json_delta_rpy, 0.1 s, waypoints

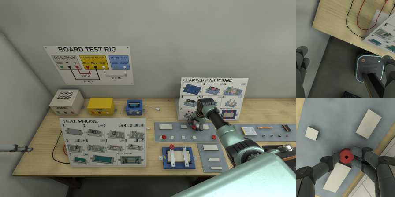R 451 -467 20, 0 1 -100, 99 17 0, 18, tips 0 -18 145, 12 17 146, -12 17 146. L 466 408 309, 17 0 -98, 0 -100 0, 126, tips 0 75 145, 12 -74 147, -12 -74 147. Base. Head -20 49. Camera 127 -26 833, 61 -22 -76, -34 -94 0

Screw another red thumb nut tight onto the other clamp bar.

{"right": {"position": {"x": -2.7, "y": 1.5, "z": 37.0}, "rotation": {"roll": 0.0, "pitch": 0.1, "yaw": 0.8}, "grip": 0.03, "thumb": {"thumb_x": 0.0, "thumb_y": 8.4, "thumb_z": -3.5}, "index": {"index_x": 0.0, "index_y": -7.0, "index_z": -3.0}, "middle": {"middle_x": 0.0, "middle_y": -8.0, "middle_z": -3.0}}, "left": {"position": {"x": -0.2, "y": 0.5, "z": -0.1}, "rotation": {"roll": -0.1, "pitch": 0.7, "yaw": 0.0}}, "base": {"forward": 0.1, "left": 0.2, "turn_left": 0.0}, "head": {"pan": 0.1, "tilt": 0.1}}
